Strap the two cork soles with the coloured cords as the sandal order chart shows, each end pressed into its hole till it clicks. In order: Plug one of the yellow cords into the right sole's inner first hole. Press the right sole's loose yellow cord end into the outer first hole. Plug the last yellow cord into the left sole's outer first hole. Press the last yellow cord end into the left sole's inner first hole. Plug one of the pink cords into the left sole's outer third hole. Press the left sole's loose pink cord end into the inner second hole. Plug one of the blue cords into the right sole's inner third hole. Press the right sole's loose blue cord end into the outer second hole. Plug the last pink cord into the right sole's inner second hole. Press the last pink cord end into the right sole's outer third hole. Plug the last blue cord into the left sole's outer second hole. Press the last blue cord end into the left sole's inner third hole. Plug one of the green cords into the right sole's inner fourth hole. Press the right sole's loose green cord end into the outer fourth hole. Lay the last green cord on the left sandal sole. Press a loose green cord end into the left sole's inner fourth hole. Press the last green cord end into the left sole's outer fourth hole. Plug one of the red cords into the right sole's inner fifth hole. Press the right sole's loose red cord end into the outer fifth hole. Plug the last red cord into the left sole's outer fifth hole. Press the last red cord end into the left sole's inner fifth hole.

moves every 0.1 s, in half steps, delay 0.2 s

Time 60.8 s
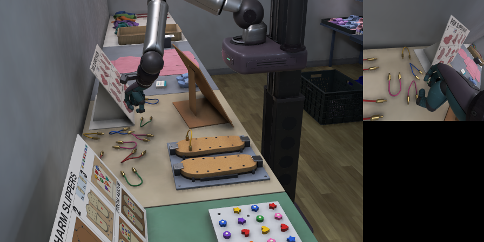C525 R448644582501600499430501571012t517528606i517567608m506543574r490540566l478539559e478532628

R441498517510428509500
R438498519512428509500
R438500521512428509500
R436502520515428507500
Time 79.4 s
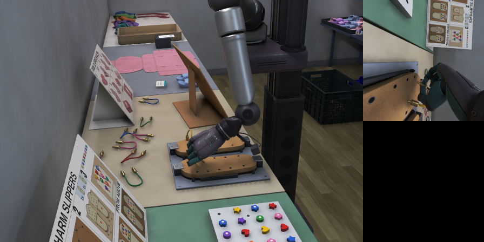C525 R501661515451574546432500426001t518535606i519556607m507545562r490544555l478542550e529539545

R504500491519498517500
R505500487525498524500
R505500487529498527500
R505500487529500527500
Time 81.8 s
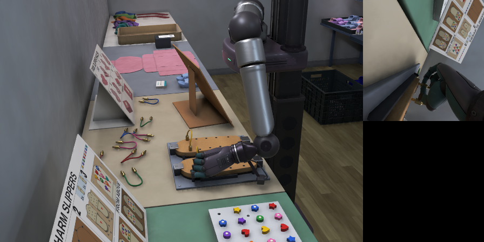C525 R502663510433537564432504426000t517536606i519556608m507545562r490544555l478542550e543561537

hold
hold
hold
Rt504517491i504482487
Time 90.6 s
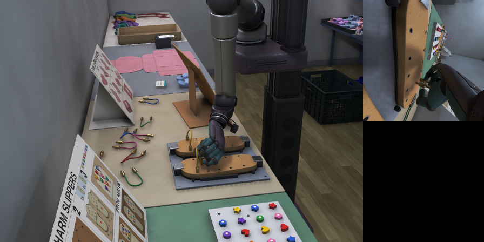C525 R505662517424557470543510410012t517528606i517566607m506544574r490540566l479539560e528540545

hold
Rt500504500i500495500
hold
hold
Rt500502500i500495500
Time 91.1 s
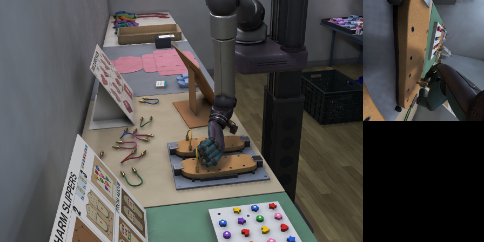C525 R505662517424557470543510410009t517530606i518564608m506544574r490540566l479539560e528540545

Rt500502500
Rt500502500i500495500
Rt500503500i500495500
Rt500499500i500499500
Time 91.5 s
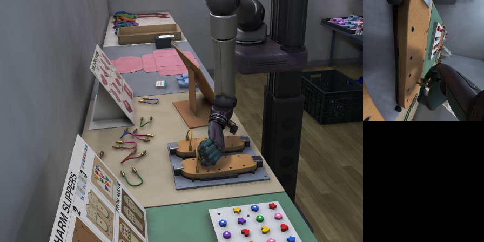C525 R505662517424557470543509410003t517533606i518559608m506544574r490540566l479539560e528540545

Rt501505497i501495496m500500498r500500499l500500499
Rt502512493i503489492m500500497r500500497l501500497
Rt502516490i503486490m500500497
Rt502514492i502486492m500500497r500500497
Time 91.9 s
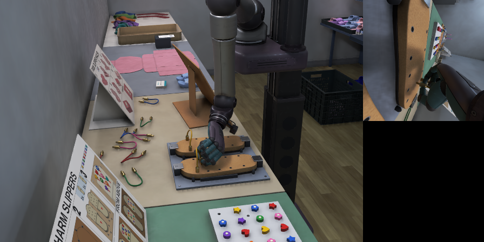C525 R505662517424557470543509410001t517534606i519557607m506544573r490540566l478539559e528540545

Rt502515492m500500497r500500497l501500497
Ri502486493m500500497
Ri503486492m500500497r500500497
Rm500500497r500500497l500500498
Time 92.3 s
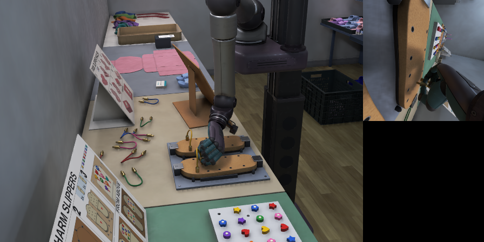C525 R505662517424557470543509410000t517536605i519556607m506544570r490540562l479539556e528540545

hold
R502496502m500500497r500501497l500501498
R502490502
R494482507499502494500
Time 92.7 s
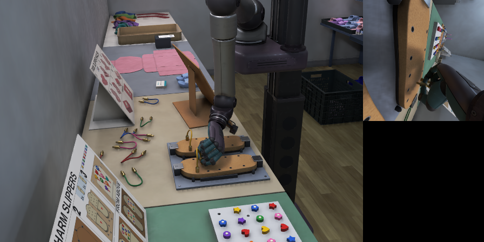C525 R505662517424557470543509410000t517536605i519556607m507544566r490540559l479539553e528540545

R481472518500504482500m500501498r499501499l500501499
R470476532501508467500
R462488539501510461500
R467502536502510466500r500502499l500501499
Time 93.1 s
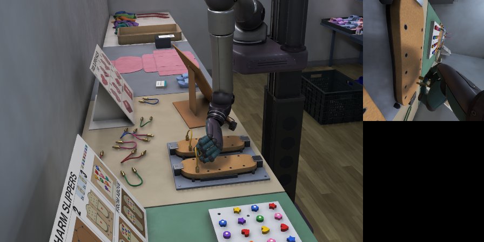C525 R503659519428563471542506409000t517536605i519556607m507545563r490541557l479541552e523535549

R481504522501506478500
hold
hold
hold
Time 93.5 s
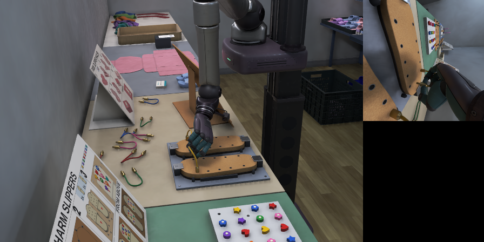C525 R499660523438574475538500408000t517536605i519556607m507545563r490543556l478542551e515531555

hold
hold
hold
R501502506492500508500
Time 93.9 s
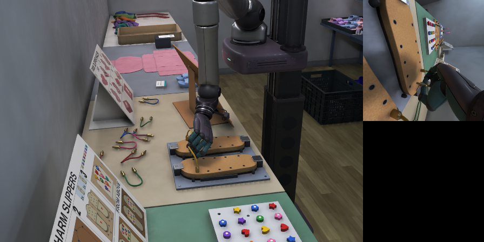C525 R499660523438574475538500408000t517536605i519556607m507545563r490543556l478542551e515531555

R499504512484500517500
R500506516481502522500
R500506518478502526500
R500506516478502526500
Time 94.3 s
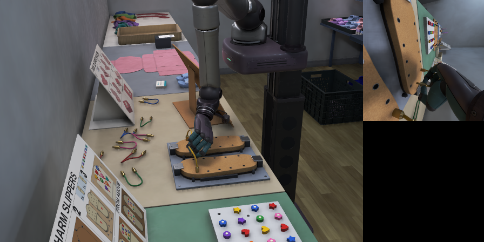C525 R499660524434570471538498408000t517536605i519556607m507545563r490543556l478542551e515534554

R500508516478502526500
R499508512
R500510508491500510500
R501508504
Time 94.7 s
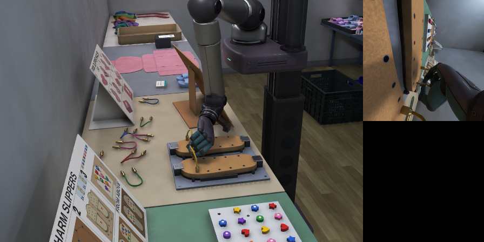C525 R498661526425556464538492408000t517536605i519556607m507545563r490543556l478542551e514545550

R502508502t504514492
R502506502
R502504502
R503502505
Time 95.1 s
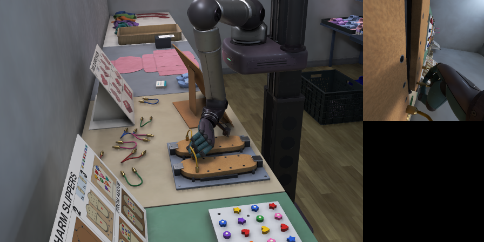C525 R498663527424553463538491408000t517536605i519556607m507545563r490543556l478542551e514551549

R505502505
R507502506
R507502506
R507504504
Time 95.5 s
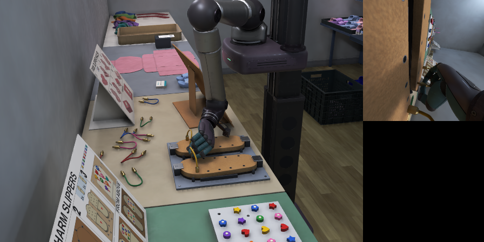C525 R498663527424553463538491408000t518536605i519556607m507545563r490543556l478542551e514551549

R507504504
R505504503
R501506504
R501506504
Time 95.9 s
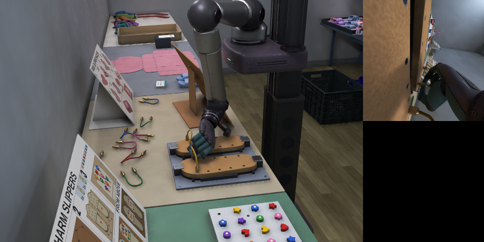C525 R498663527423552463538490408000t517536605i519556607m507545563r490543556l478542551e514552549

R503506505
hold
R505504505
hold
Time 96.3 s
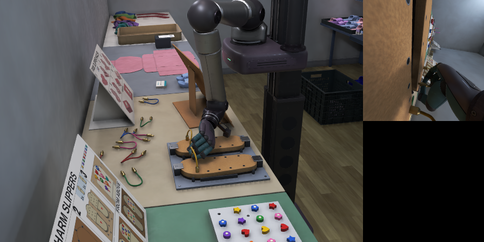C525 R498664527423552463538490408000t517536605i519556607m507545563r490543556l478542551e514552549

hold
R503504505t504517491i504484490
R501504504t504517490i504483489
hold
